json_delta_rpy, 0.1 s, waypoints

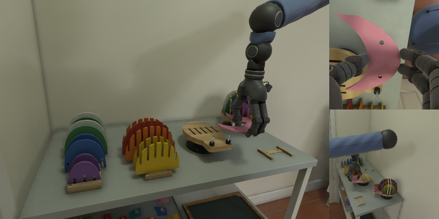R 545 -40 939, -1 -1 -100, -100 9 1, 50, tips 0 -37 176, 15 36 178, -15 36 178. Camera 59 504 1216, 86 -39 -32, -40 -92 5

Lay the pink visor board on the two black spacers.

{"arm": {"position": {"x": 6.7, "y": 39.6, "z": 2.9}, "rotation": {"roll": 0.8, "pitch": -0.4, "yaw": 0.0}, "grip": 0.23, "thumb": {"thumb_x": 0.0, "thumb_y": 14.0, "thumb_z": -3.5}, "index": {"index_x": 0.0, "index_y": -11.2, "index_z": -2.6}, "middle": {"middle_x": 0.0, "middle_y": -11.2, "middle_z": -2.6}}}
